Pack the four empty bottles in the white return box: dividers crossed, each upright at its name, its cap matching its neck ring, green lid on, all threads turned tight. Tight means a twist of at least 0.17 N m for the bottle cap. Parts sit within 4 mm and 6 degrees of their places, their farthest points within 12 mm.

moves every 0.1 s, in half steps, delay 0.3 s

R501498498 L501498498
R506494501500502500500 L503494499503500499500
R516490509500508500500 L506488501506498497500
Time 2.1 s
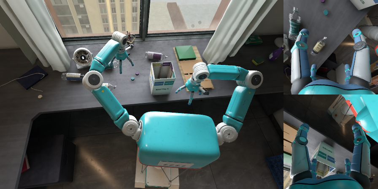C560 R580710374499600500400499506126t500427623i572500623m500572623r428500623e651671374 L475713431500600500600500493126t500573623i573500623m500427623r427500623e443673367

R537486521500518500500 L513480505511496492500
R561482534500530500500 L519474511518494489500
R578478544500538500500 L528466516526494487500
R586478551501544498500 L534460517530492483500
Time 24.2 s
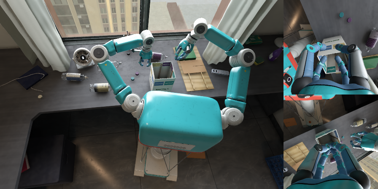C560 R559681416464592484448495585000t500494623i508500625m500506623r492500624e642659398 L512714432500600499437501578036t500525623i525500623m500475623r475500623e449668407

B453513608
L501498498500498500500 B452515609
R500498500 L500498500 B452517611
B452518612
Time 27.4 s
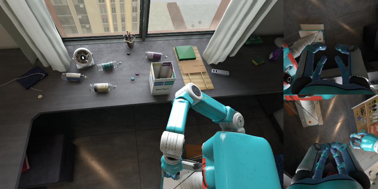C560 R537681259514592463412495453002t500492623i509500625m500507624r491500624e560659339 L518714213501600501419501442036t500525623i525500623m500475623r475500623e543668147

Rt500503496i490500493m500489493r512500493 B461548480
Rt500511490i478500483m500478483r523500482 L505496496 B454546471
R500498504t500514488i475500479m500474479r526500478 B448544462
Rt500506495i486500490m500484489r516500489 L501498503 B443542454
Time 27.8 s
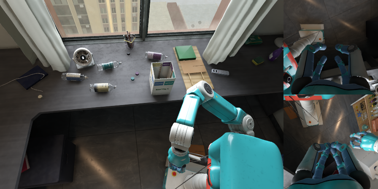C560 R546681266510592462407495464002t500491623i509500625m500507624r492500625e575659343 L522714223501600500412501452036t500525623i525500623m500475623r475500623e540668153

R504498497t500498501i497500498m500495497r506500497 L503496499 B439538451
R504498497t500496502i499500500m500498499r503500499 B438534449
Ri499500499m500497498r503500498 B438531447
B440527447
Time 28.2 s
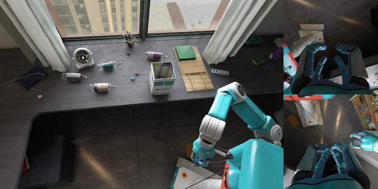C560 R571680272502592461402495482000t500494619i507500622m500505622r494500622e611659342 L539714234501600500405501469036t500525623i525500623m500475623r475500623e543668161

Rt500502499i494500496m500493495r507500495 L500500500 B443524450
Rt500510494i483500488m500482487r519500487 B448520457
Rt500516488i474500478m500473477r527500477 B454517464
Rt500511493i481500486m500479484r521500484 B462514472
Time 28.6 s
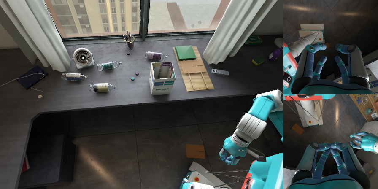C560 R601680273493592461400495504003t500491620i508500622m500507622r492500623e655659333 L561714244501600500400501491036t500525623i525500623m500475623r475500623e549668171

Rt500503498i490500494m500489492r511500492 B471512482
Rt500496502i501500501m500499499r501500499 B480511494
Rt500496502m500499499r501500499 B489510506
Rm500499499r501500499 B498509509
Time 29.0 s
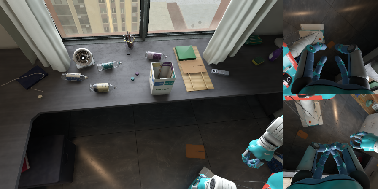C560 R622680270487592463402494519000t500494618i506500620m500505621r494500621e687659320 L578714247501600500400501506036t500525623i525500623m500475623r475500623e556668178

B505509499
Rt500508496i487500492m500486491r514500491 B510510479
Rt500516490i477500482m500476481r524500481 B515510459
Rt500517488i475500478m500474478r526500478 B519509438
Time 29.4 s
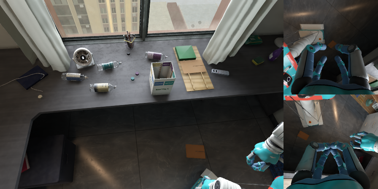C560 R625681268487592463402495520004t500490620i509500622m500507621r492500622e693659316 L581714245501600500400501507036t500525623i525500623m500475623r475500623e559668177

R502498501t500509494i484500488m500483487r517500487 L502498501 B523507423
Rt500502499i494500496m500492495r507500495 B526505413
Rt500496502i502500501m500501500r499500500 L500498504 B529502405
R501498503i502500501r499500500 B532500401
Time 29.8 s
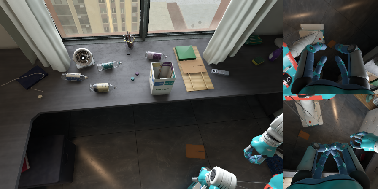C560 R625680277485592464404495527000t500494618i506500620m500505620r494500620e694659319 L579714257501600500401501514036t500525623i525500623m500475623r475500623e553668187

B533497404
B533494408
Rt500509496i488500492m500487492r513500492 B533491418
Rt500516490i478500482m500477482r523500482 B532488435
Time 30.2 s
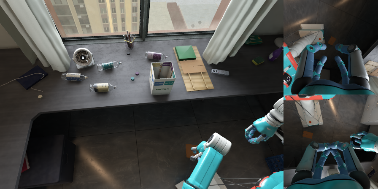C560 R633681298477592468412495548004t500491620i509500621m500508621r491500621e710659323 L584714290501600500407501536036t500525623i525500623m500475623r475500623e543668225

Rt500518488i476500479m500475479r525500479 B530486452
Rt500510495i485500490m500484489r516500489 L497498496 B527484462
R499498497t500503499i495500497m500494496r507500496 B523482470
Rt500497501i503500502m500502501r498500501 B518480478
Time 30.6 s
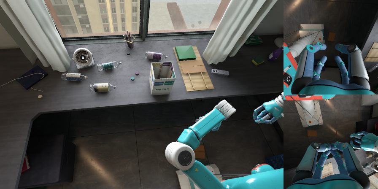C560 R650681320469592476430495571000t500494619i506500619m500505619r494500620e731659322 L600714326501600499421501561036t500525623i525500623m500475623r475500623e543668276

Rt500497501i502500502r499500501 B514478489
Ri501500501 L498496495 B509477500
R498496495t500501500i498500500m500498500r502500500 B504476511
Rt500510495i486500491m500487492r514500491
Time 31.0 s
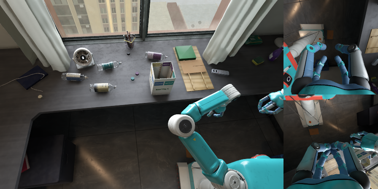C560 R660681333466592481441495581002t500492620i509500621m500507620r492500621e742659322 L612714345501600499431501572036t500525623i525500623m500475623r475500623e549668307

Rt500517489i477500481m500477482r524500481
Rt500517488i477500480m500477480r524500479
Rt500509494i486500490m500486490r515500489
Rt500502499i496500498m500495498r506500497 L498498499
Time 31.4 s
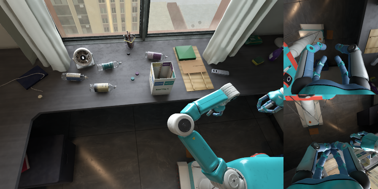C560 R659681333466592480440495579000t500494620i507500620m500506620r493500620e741659324 L610714345501600500429501571036t500525623i525500623m500475623r475500623e549668308

Rt500497502i503500502m500502502r499500502
hold
Ri501500501
Rt500501499i498500499m500498499r503500498
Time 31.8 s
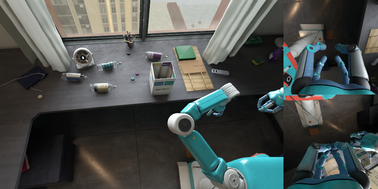C560 R659681333466592480440495580000t500494620i508500620m500506619r493500620e742659324 L611714345501600499430501571036t500525623i525500623m500475623r475500623e549668308

Rt500509494i486500491m500487491r514500490 B500500500
Rt500516488i477500481m500477481r524500480
Rt500514490i480500484m500480484r521500483
R497502496t500506496i490500493m500489493r511500492 L497502496
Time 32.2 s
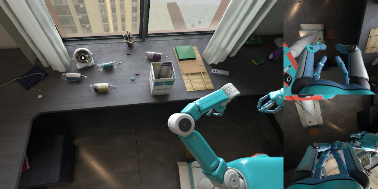C560 R659681333466592480440495580002t500492621i509500621m500507620r492500621e742659323 L611714345501600499430501571036t500525623i525500623m500475623r475500623e549668309

R497510501t500499501i499500501m500499500r502500500e495522509 L497510501e496518503
R498516499t500497502i502500503m500502502r499500502e493538512 L499516497e497530505
R499522497i501500502r500500501e493542512 L499520497e497536505
R499526497t500499500e497544510 L499526497e497538505
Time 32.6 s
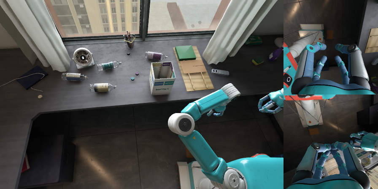C560 R660681333466592481441495580000t500494619i507500619m500505619r493500620e742659323 L611715345501600499430501572036t500525623i525500623m500475623r475500623e549668309

R501532498t500504497i493500495m500493496r508500495e497550510 L501534498e499544506
R503540499t500513492i482500486m500482487r519500486e498556512 L503540499e500552509
R503546499t500518488i475500478m500475479r526500478e499560513 L502544501e499554511
R501550498t500510494i485500489m500484489r516500488e501560514 L502550501e499554511
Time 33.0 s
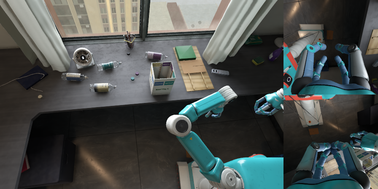C560 R659687333466592481440495580003t500491621i509500622m500508621r491500622e741668326 L611721345501600499430501571036t500525623i525500623m500475623r475500623e548675310

R499544497t500503498i495500497m500494496r507500496e500554512 L501544498e498550508
R499538497t500497502i502500503m500502502r499500502e497548510 L502538497e499546506
R501538498t500497501i502500502r500500501e497550510 L499538497498500499500e499548506
R500542500e499554511 L499542497e498552508
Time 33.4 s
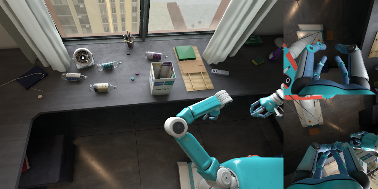C560 R659698334466592480440495580000t500494619i507500619m500505619r494500620e741680329 L611732345501600499430501571036t500525623i525500623m500475623r475500623e548687312

R500542500m500499500e499552511 L500542500e498552508
R499540497t500507497i491500494m500491494r510500494e499552511 L500542500e498550508
R499540497t500515492i480500485m500480485r521500484e499552511 L499540497e498548508
R499540497498500499500t500518488i475500479m500475479r526500478e499550511 L499538497e498548508
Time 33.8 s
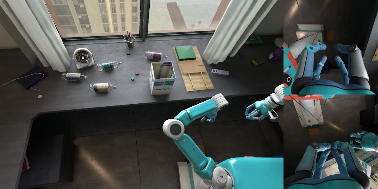C560 R659708334466592480440495580004t500491621i510500622m500508621r491500622e740692331 L611741345501600499430502571036t500525623i525500623m500475623r475500623e547698313

R501536498t500511493i484500488m500484488r517500487e499546511 L501536498e498546508
R501534498t500504498i493500496m500493496r508500495e499544511 L501536498e498544508
R500532500t500497501i502500502m500502501r499500501e500542509 L501532498e498540508
R498534499m500501502e500542509 L499534497e498540508
